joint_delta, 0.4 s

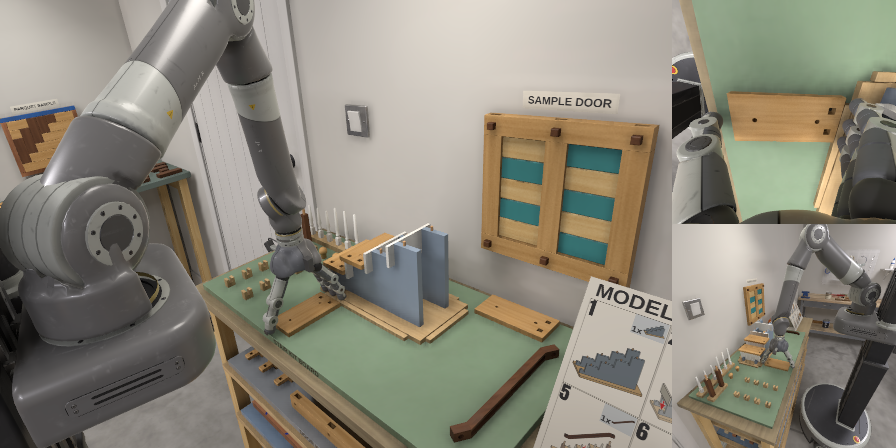R joints -34 49 5 116 -23 17 41, 425 288 46, 3 0 -100, 98 18 3, 152, tips 0 -96 174, 30 94 176, 0 93 177, -30 94 177. Torso joints 881. Base. Camera 93 -557 647, 43 81 -41, 86 -50 -11

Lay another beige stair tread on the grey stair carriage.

R492499496512504488508500t500500500i500499500m500500500r500499500 B500500500
